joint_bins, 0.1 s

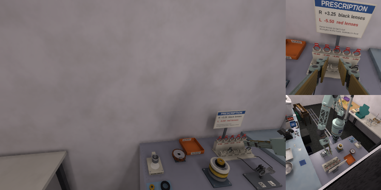R joints 64 36 119 94 45 33, 589 -589 192, 78 1 -62, 0 -100 -1, 34. Torso joints 148. Camera 72 199 757, 93 -11 -34, -12 -99 0

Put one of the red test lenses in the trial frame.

123 131 122 131 126 130 50 128
